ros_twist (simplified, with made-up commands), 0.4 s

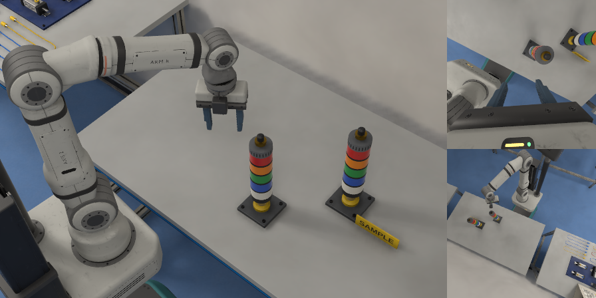R 383 -128 1144, 0 -1 -100, 65 -76 1, 60. Base. Camera -240 -897 2194, 41 51 -75, 74 -67 -6

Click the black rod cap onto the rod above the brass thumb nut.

finished: true
